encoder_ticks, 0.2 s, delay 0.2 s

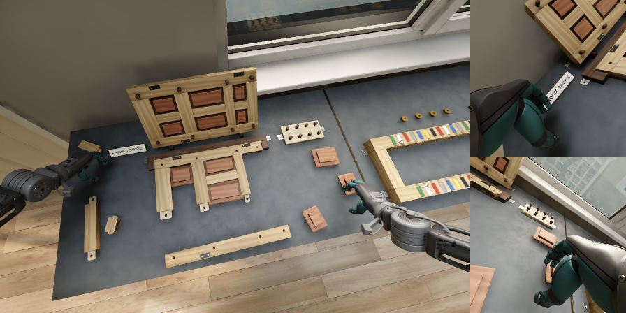R joints -5 100 -50 129 -5 -32 101, 329 -400 82, 0 0 -100, 100 0 0, 55, tips 15 12 125, 24 82 126, 7 82 125, -10 40 66. L joints -34 83 -1 101 68 -21 10, 437 501 78, 0 0 -100, -99 16 0, 47, tips 15 -16 125, 24 -78 125, 6 -78 125, -10 -40 66. Torso joints 425. Base. Head 0 69. Camera 216 0 784, 36 0 -93, 0 -100 0
1988,3183,1477,3518,1992,1682,3192,55,15,12,125,24,82,126,7,82,125,-10,40,66,1666,2994,2035,3198,2826,1814,2162,47,15,-16,125,24,-78,125,6,-78,125,-10,-40,66,425,0,0,2048,2047,2830

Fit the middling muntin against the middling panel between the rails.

1987,3178,1478,3515,1993,1681,3189,56,15,12,125,24,83,126,6,82,125,-10,40,66,2007,2810,1919,2979,3007,1615,1747,47,15,-16,125,24,-78,126,6,-78,125,-10,-41,66,428,0,0,2048,2048,2830
